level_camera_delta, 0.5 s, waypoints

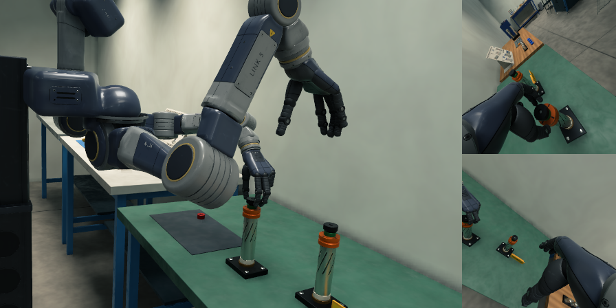R 150 87 770, 0 100 0, 85 0 53, 96, tips 15 -12 123, 21 106 124, 4 106 125, -13 107 122, -28 104 102. L 89 336 1112, -1 100 1, -49 -1 87, 50, tips 15 -14 125, 24 -79 125, 6 -79 125, -10 -40 66, -21 -39 60. Base. Camera 549, 1 19 98, 100 -8 0

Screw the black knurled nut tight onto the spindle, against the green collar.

R500500500500500500500 L500500500500500500481t500491500i500510500m500510500r500500499l499500499 B500500500
